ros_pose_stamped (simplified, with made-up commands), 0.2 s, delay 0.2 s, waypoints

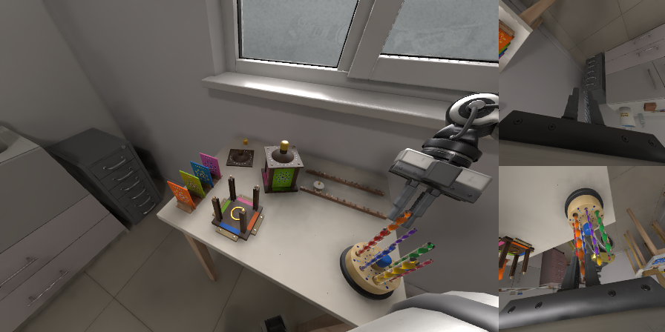R 208 -344 182, -34 54 -77, -84 -55 -1, 11. L 390 421 255, 57 1 -82, -2 100 0, 12. Base. Camera 120 -21 472, 71 -18 -68, -25 -97 0
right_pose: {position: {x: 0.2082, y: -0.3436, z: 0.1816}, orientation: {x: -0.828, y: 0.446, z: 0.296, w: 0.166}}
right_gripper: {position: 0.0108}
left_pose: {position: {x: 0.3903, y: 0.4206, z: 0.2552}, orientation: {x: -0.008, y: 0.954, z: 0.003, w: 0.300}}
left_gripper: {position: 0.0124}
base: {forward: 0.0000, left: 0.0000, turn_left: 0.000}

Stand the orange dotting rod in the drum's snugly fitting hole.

right_pose: {position: {x: 0.2081, y: -0.3434, z: 0.1793}, orientation: {x: -0.831, y: 0.442, z: 0.292, w: 0.168}}
right_gripper: {position: 0.0000}
left_pose: {position: {x: 0.3903, y: 0.4207, z: 0.2551}, orientation: {x: -0.008, y: 0.955, z: 0.004, w: 0.298}}
